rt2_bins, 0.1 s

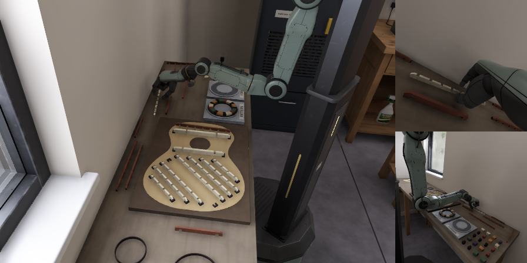R 569 287 32, 27 21 -94, 83 43 34, 9, tips 19 42 148, 20 88 150, 8 52 90, -13 48 80. Base. Camera -423 1206 865, 50 -61 -61, -75 -66 5

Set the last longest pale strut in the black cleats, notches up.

0 130 129 129 122 135 131 246 128 128 128 128 125 128 128 128 128 128 128 128 128 128 128
